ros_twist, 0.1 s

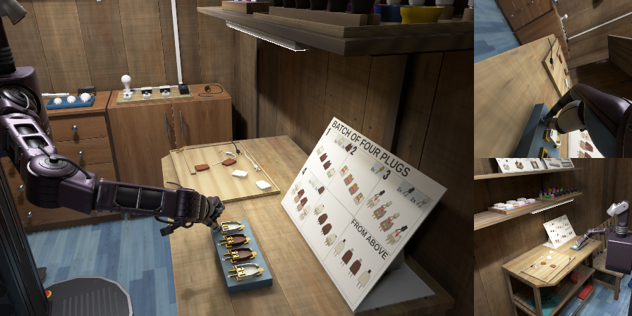R 506 -420 37, 48 1 -87, 24 96 14, 0, tips 11 33 105, 14 45 106, 5 37 59, -8 35 53, -18 33 47. Base. Camera 282 -1151 587, 33 84 -42, 93 -37 -2

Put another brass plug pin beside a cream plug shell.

twist: {linear: {x: 0.000, y: 0.000, z: 0.000}, angular: {x: 0.00, y: 0.00, z: 0.00}}
gripper: {position: 0.000}
thumb: {thumb_x: 0.000, thumb_y: 0.000, thumb_z: 0.000}
index: {index_x: 0.000, index_y: 0.012, index_z: 0.001}
middle: {middle_x: 0.000, middle_y: 0.000, middle_z: 0.000}
ring: {ring_x: 0.000, ring_y: 0.000, ring_z: 0.000}
little: {little_x: 0.000, little_y: 0.000, little_z: 0.000}
cmd_vel: {linear: {x: 0.000, y: 0.000}, angular: {z: 0.00}}
